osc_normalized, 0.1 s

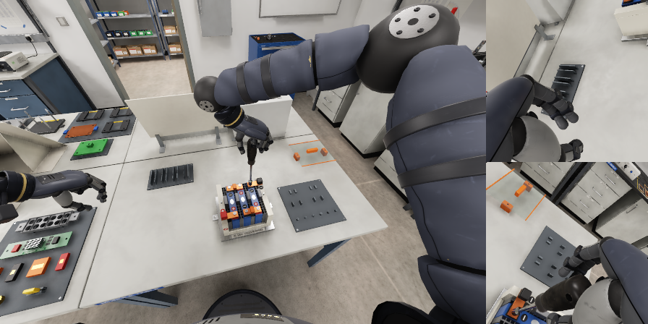R 522 -54 302, -1 0 -100, 16 -99 0, 44, tips 15 16 125, 24 76 126, 6 75 125, -10 41 59, -22 41 54. L 393 400 242, -1 0 -100, -82 57 0, 19, tips 15 -30 124, 24 -64 125, 7 -64 125, -10 -40 66, -22 -39 60. Base. Camera 130 -4 676, 67 -4 -74, -5 -100 0

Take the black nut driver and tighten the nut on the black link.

[0.000, 0.000, 0.000, 0.001, 0.002, 0.342, 0.07, 0.000, 0.000, 0.000, 0.000, 0.000, 0.000, 0.000, 0.000, 0.000, 0.000, 0.000, 0.000, 0.000, 0.000, 0.000, 0.000, 0.000, 0.000, 0.000, 0.000, 0.000, 0.60, 0.000, 0.000, 0.000, 0.000, 0.000, 0.000, 0.000, 0.000, 0.000, 0.000, 0.000, 0.000, 0.000, 0.000, 0.000, 0.000, 0.000, 0.000]
